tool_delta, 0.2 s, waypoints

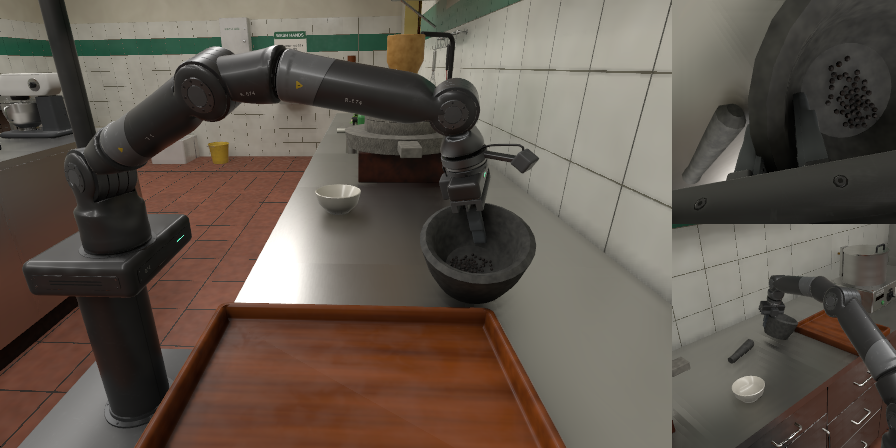R 246 269 621, 32 94 8, -40 22 -89, 18. Camera 1219, -1 37 93, 100 2 0

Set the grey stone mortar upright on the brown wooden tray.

R508486469536501510483
